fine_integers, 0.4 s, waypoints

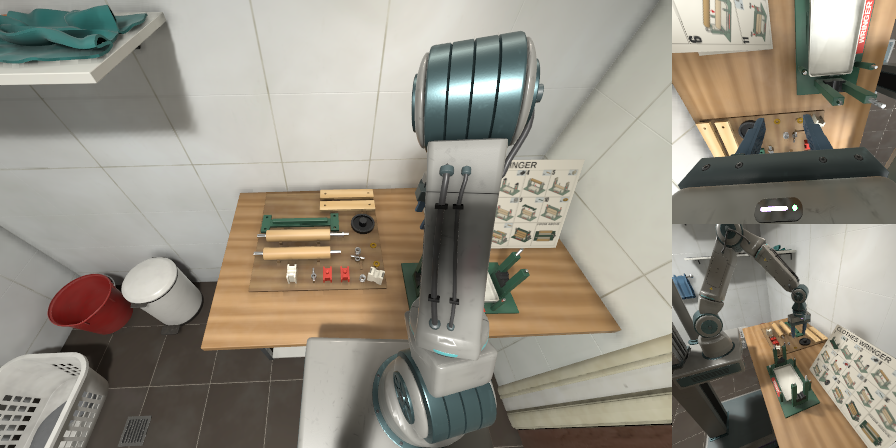R 491 -81 983, 0 9 -100, -100 -4 -1, 54. Base. Camera -1 152 1567, 62 1 -78, 2 -100 0
49148,-8104,98318,-22212,21252,906,5381,0,0,0

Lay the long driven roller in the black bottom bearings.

51215,7011,95935,-22403,21401,577,5381,0,1,1
